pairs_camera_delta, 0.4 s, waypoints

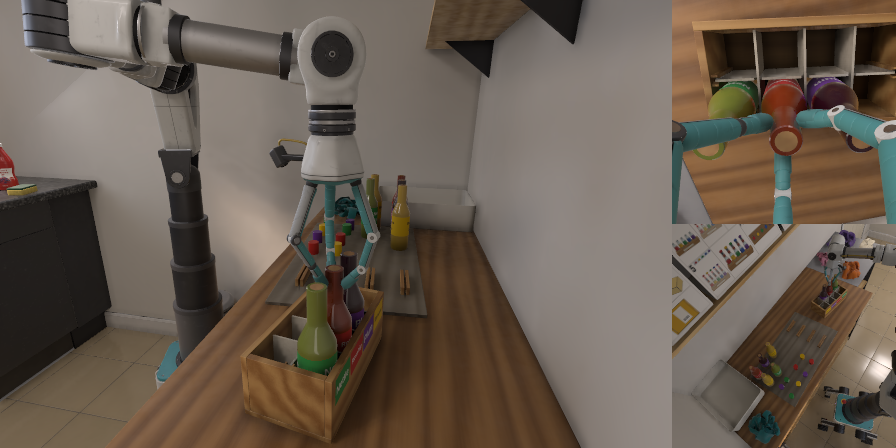R -3 78 524, 1 95 32, 81 -19 55, 23, tips 0 -17 198, 17 9 200, -16 8 200. Base. Camera 427, 1 -95 -30

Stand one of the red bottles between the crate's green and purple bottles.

position x=+0 y=-12 z=-4 grip=+20 thumb thumb_x=+0 thumb_y=-12 thumb_z=+0 index index_x=+9 index_y=+6 index_z=+0 middle middle_x=-10 middle_y=+7 middle_z=+0 | base forward=+0 left=+0 turn_left=+0.0
